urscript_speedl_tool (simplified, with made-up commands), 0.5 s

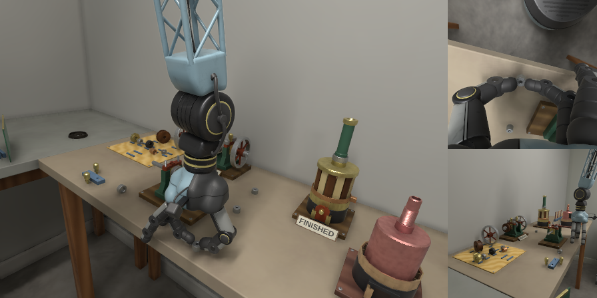R -25 377 419, 1 100 0, -92 1 40, 12, tips 0 -21 158, 30 103 173, 0 14 160, -30 104 172. Base. Camera 1253, 3 36 93, 100 -9 0

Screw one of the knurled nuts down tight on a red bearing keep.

speedl(in_tool([-0.020, 0.012, -0.060, 0.00, 0.00, -0.21]), a=5)
rq_move(255)
set_thumb([0.000, 0.000, 0.000])
set_index([0.000, -0.009, 0.004])
set_middle([0.000, 0.000, 0.000])
set_ring([0.000, -0.008, 0.003])
set_base([0.000, 0.000, 0.000])
